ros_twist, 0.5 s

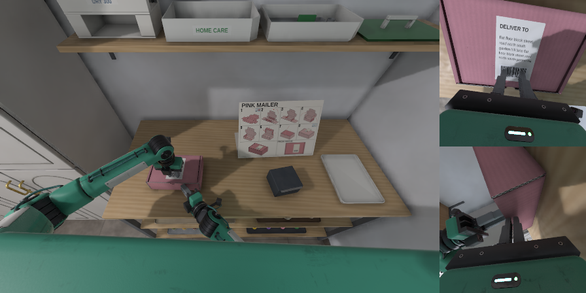R 437 177 67, 74 65 -20, -27 1 -96, 4. L 493 229 87, 1 0 -100, -5 -100 0, 26. Base. Head 2 52. Camera 128 4 779, 61 2 -79, 4 -100 0

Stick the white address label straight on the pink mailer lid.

right_twist: {linear: {x: -0.024, y: -0.028, z: 0.016}, angular: {x: 0.00, y: 0.00, z: 0.00}}
right_gripper: {position: 0.013}
left_twist: {linear: {x: -0.002, y: 0.012, z: 0.051}, angular: {x: 0.00, y: -0.01, z: 0.00}}
left_gripper: {position: 0.030}
cmd_vel: {linear: {x: 0.000, y: 0.000}, angular: {z: 0.000}}
head: {pan: 0.00, tilt: 0.00}
